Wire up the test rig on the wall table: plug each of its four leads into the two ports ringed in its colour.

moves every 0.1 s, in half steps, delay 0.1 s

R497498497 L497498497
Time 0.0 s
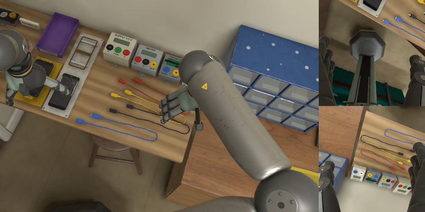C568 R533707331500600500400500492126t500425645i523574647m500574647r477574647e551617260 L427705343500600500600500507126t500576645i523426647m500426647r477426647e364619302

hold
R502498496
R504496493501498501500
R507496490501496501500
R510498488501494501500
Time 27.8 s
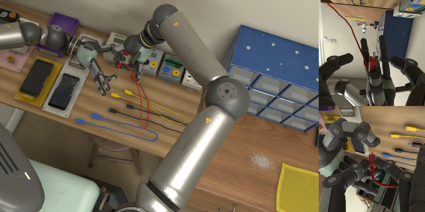C568 R481736385446584491581548466005t500488643i523585643m500511646r477585643e545658319 L480740385591526468533500594060t500540637i523398630m500462638r477403634e350693368

hold
L492498500
Rt500526485m500460472 L479500504
L467498509501500501500
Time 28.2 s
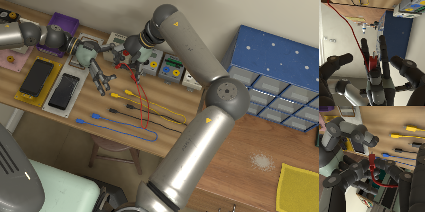C568 R481737385446584491581548466005t500488643i523584643m500511646r477584643e545658319 L479740385591526468533500594060t500540637i523398629m500462638r477404635e350693368

L463498513501502507500
R500498500499504499500 L466496513504504519500e497458508
R503498506496510498500 L471496513506504533500
R504498516492520494500 L473494515508506544500
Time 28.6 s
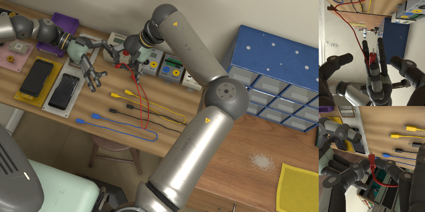C568 R481737386447584492580548464005t500488643i523584643m500511646r477584643e545658319 L471740388587536467535502594060t500539637i523398629m500462638r477404635e347688367

R506498524486532491500 L471492516511508553500
R507498534482542489500 L468494519512508557500
R509498538481548488500 L468494519511506558500
R507498543479552487500 L470494517511508558500
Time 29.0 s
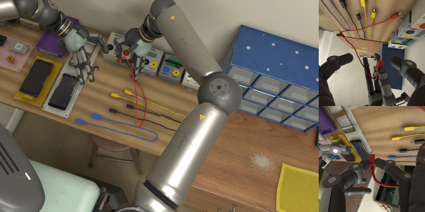C568 R483736392451587496570537439005t500488643i523584643m500511646r477584643e541659322 L464740393566568468537508593060t500539637i523398629m500462638r477404635e353671371

R507498543479554487500 L471494516512508560500
R508498544481556488500 L473498517512508560500
R510498543483556488500 L475504515514508558500
R508500544485556490500 L480512511514506556500
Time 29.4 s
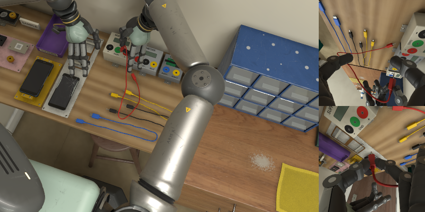C568 R485736403458591501542520411005t500488643i523584643m500511646r477584643e532659327 L457740397530591472536517592060t500539637i523398629m500462638r477404635e373653373

R507500543485556490500e435500528 L486518508513504549500
R506504538486556491500e440502523 L490518504510504537500
R505510531488558493500e451512518 L493514501508504526500
R504526519488558493500e464526514 L496508498505502517500
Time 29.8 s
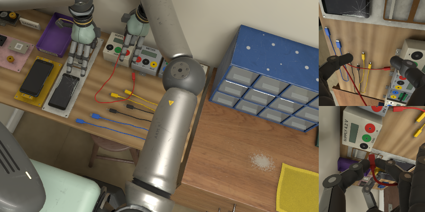C568 R487737413466594507502508400005t500488643i523584643m500511646r477584643e521660332 L453744399498598479533520592060t500539637i523398629m500462638r477404635e396646371

R501536510490558493500e481528506
R500542503492554494500
R501536501493546496500
R501532499494532497500
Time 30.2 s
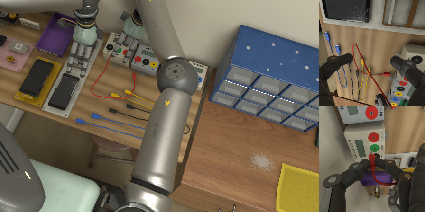C568 R487745416475596512462501408005t500488643i523584643m500511646r477584643e518665334 L453744399493598481532521592060t500539637i523398629m500462638r477404635e402646369

R500530497497518497500
R500522497
R499510496500502500500
hold
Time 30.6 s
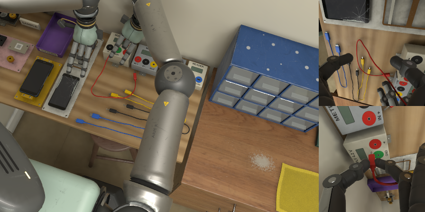C568 R487751416478597513451500413005t500488643i523584643m500511646r477584643e518669334 L453745399493598481533521592060t500539637i523398629m500462638r477404635e402646369

hold
hold
hold
hold
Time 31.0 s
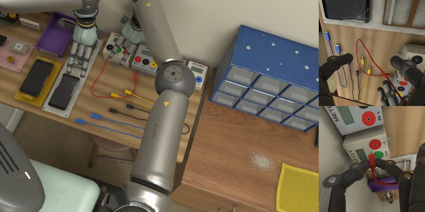C568 R487751416478597513451500413005t500488643i523584643m500511646r477584643e518669334 L453745399493598481533521592060t500539637i523398629m500462638r477404635e402646369

hold
hold
hold
hold
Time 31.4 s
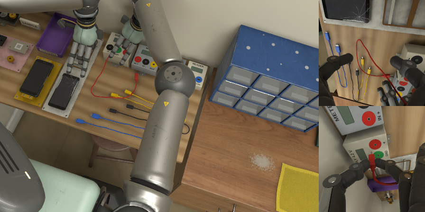C568 R487751416478597513451500413005t500488643i523584643m500511646r477584643e518669334 L453745399493598481533521592060t500539637i523398629m500462638r477404635e402646369

hold
hold
hold
hold
R500506486494500500500
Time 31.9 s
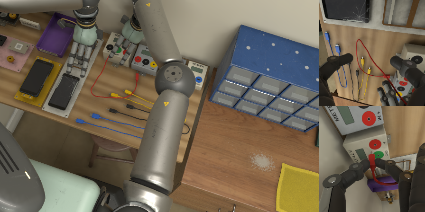C568 R487751416478597513451500413005t500488643i523584643m500511646r477584643e518669334 L453745399493598481533521592060t500539637i523398629m500462638r477404635e402646369

R501514480490500498500
R501514483493500498500
R499510490497500500500e486502502
R500508494e487500504
